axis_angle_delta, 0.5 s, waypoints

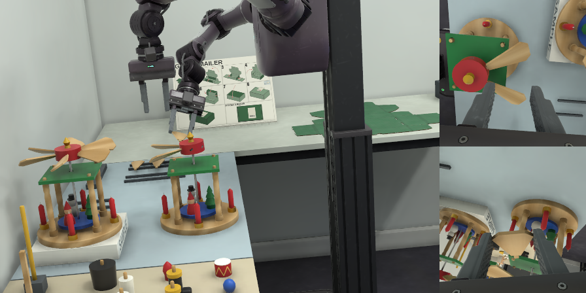R 382 -15 187, 23 65 -72, -94 -3 -33, 46. L 421 267 322, 0 0 -100, 100 -1 0, 40. Base. Camera 290 1902 649, -1 -96 -26, -100 3 -9

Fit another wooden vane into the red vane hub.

right position: -4.4 9.1 2.6; rotation: 0.01 -0.98 -0.20 10.5; gripper: 3.5
left position: 0.0 0.0 0.0; rotation: -0.08 0.15 0.98 0.7
base: 0.0 0.1 0.0
